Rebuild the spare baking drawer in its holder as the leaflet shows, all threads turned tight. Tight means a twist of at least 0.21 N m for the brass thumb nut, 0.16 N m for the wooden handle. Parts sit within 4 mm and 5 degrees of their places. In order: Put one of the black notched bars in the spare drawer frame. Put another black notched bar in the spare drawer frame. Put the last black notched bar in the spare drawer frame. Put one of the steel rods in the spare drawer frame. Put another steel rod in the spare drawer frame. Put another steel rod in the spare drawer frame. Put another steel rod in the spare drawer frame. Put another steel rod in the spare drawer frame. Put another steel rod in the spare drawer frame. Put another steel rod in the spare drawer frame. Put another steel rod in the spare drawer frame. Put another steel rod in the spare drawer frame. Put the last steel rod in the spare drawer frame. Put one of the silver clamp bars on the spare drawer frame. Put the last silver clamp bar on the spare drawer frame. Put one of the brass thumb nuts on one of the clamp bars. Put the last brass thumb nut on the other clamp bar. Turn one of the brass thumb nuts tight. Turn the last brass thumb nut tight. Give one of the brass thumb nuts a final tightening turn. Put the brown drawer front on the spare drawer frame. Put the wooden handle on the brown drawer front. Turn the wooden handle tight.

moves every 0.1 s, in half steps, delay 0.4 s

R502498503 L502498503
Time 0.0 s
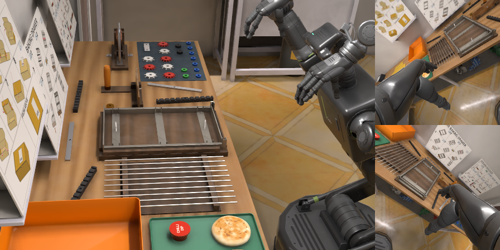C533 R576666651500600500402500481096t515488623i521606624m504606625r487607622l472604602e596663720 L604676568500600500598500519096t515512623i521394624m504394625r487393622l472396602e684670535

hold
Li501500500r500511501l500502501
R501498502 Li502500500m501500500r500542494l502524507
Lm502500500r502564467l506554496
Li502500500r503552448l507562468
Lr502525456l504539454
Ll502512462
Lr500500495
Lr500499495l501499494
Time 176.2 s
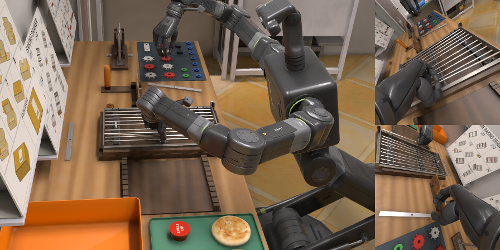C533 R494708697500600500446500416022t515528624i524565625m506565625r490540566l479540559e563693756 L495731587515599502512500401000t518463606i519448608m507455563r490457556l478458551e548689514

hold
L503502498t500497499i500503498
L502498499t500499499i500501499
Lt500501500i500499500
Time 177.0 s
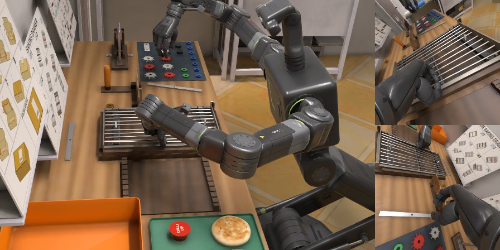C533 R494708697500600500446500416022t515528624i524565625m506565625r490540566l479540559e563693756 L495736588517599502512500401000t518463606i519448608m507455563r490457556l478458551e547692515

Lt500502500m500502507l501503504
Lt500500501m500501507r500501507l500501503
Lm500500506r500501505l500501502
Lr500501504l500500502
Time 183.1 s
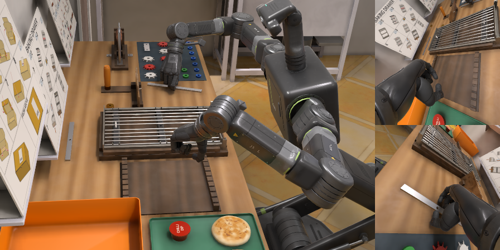C533 R502746696500600500482500402013t517527606i517567608m506543574r490540566l479539559e569702759 L514707530500600500573500432005t517468606i518439608m507457574r490460566l479460559e596692489

hold
R501498502
Rt500502500i500495500
hold
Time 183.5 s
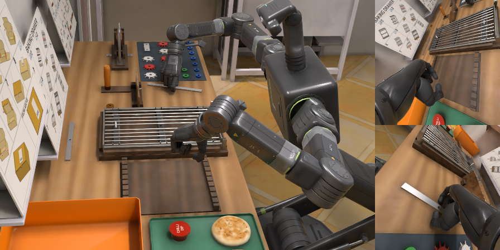C533 R502747696500600500482500402013t517527606i518567607m506543574r490540566l479539559e569702759 L515707530500600500573500432005t517468606i518439608m507457574r490460566l479460559e596692489

Rt500502500i500495500
Rt500499499i500499499
Rt501502498i501498498m500500498r500500498l500501499
Rt501504497i501496497m500500497r500500497l501500497
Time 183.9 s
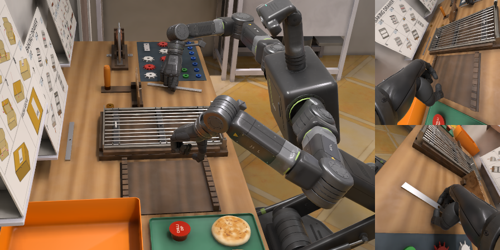C533 R502747696500600500482500402005t517532607i518561608m506543574r490540566l479539559e569702759 L514707530500600500573500432005t517468606i518439608m507457574r490460566l479460559e596692489

Rt501505498m500500497
R502492499t500505498i501494498m500500497r500500497l501501497
R502482499m500500497r500500497l501501497
R502464499t500505498m500500497r500500497
R503450500i501493497m500500497r500500497l500500498e494488499
R503432498500502500500e493482498
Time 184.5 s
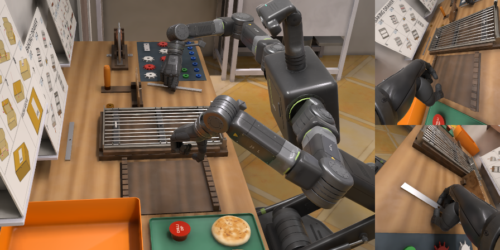C533 R502747696500600500482500402004t518533606i518560607m506543572r490540564l479539557e569702759 L514707530500600500573500432005t517468606i518439608m507457574r490460566l479460559e596692489

R505416491500504500500m500500497r500501497l500500498
R512422473502512499500
R518448448500522497500t500506497m500500497l500501498
R525470428502532496500m500501498r499501498
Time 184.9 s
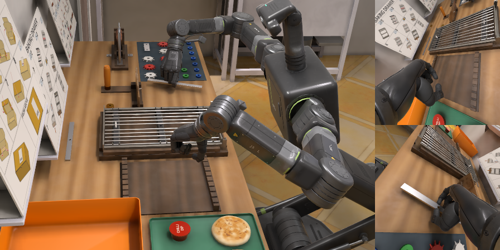C533 R502741696500600500482500402004t518533606i519560608m506543568r490540560l479540554e569701759 L514707530500600500573500432005t517468606i518439608m507457574r490460566l479460559e596692489

R529488419503538498500
R529494417502538499500
R529498414500538497500m500501499r500502499l500501499e466478486
R529498414502540496500
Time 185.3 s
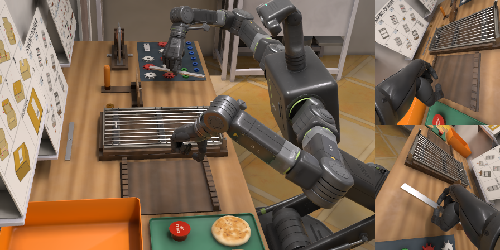C533 R504726690500600501474501404004t518533606i519559608m506543565r491541558l479540552e567698758 L515707530500600500573500432005t517468606i518439608m507457574r490460566l479460559e596692489

R529498414503540498500
R531498413502540499500
R531498413500540497500e425454446
R531498415502540496500e422446432
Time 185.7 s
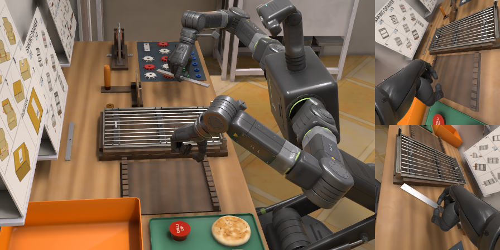C533 R510725673503600502449503414004t518533606i519559608m506545563r490542556l478541551e562695755 L515708530500600500573500432005t517468606i518439608m507457574r490460566l479460559e596692489

R529498417502540496500e422438416
R529498417500540497500
R529496417502540499500
R531498415503540498500
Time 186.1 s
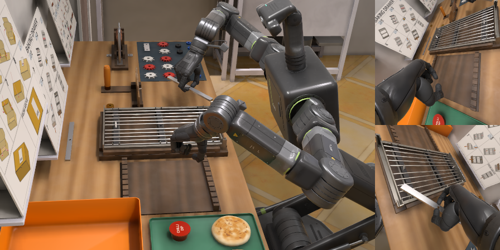C533 R516725655506600503427506432005t518533606i519559608m506545563r490543556l478542550e548687746 L514707530500600500573500432005t517468606i518439608m507457574r490460566l479460559e596692489

R529498417502540496500
R528500422500538497500e466452372
R526502432502532499500e480458386 Le503494500
R519512450502524499500
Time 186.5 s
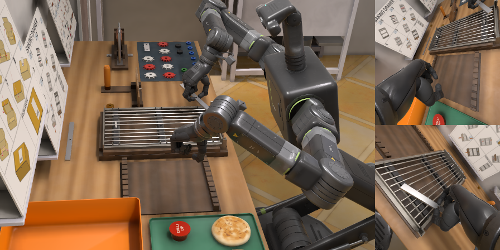C533 R522725637509600503411509455005t518533606i519559608m506545563r490543556l478542550e532674726 L514708530500600500573500432005t517468606i518439608m507457574r490460566l479460559e596692489

R512526470499514498500
R505530491499506498500
R503516500
R501502502
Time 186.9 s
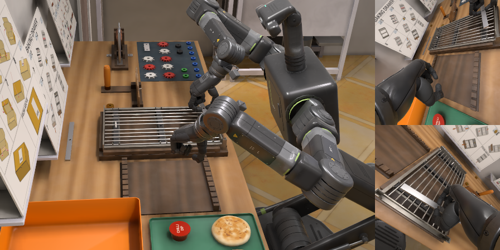C533 R528726621511599503403511480005t518533606i519559608m506545563r490543556l478542550e525664700 L514708529500600500573500432005t517468606i518439608m507457574r490460566l479460559e596692489

R503498500
hold
hold
R501498502500502500500
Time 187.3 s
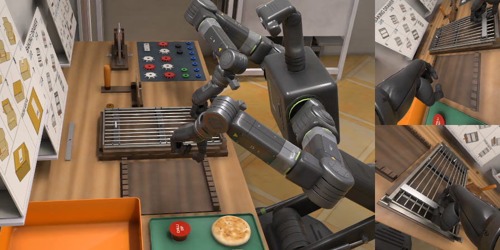C533 R529730616512599502402512487005t518533606i519559608m506545563r490543556l478542550e523664693 L514708530500600500573500432005t517468606i518439608m507457574r490460566l479460559e597691489

hold
hold
hold
R501498504497500502500
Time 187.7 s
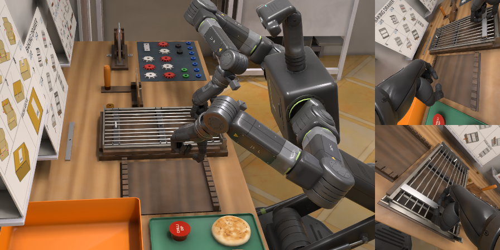C533 R529730616512599502402512487005t518533606i519559608m506545563r490543556l478542550e523664692 L515708530500600500573500432005t517468606i518439608m507457574r490460566l479460559e597691489

R499498506
R499498506496502505500
hold
Rt500505498i501493496
R501500502498500501500
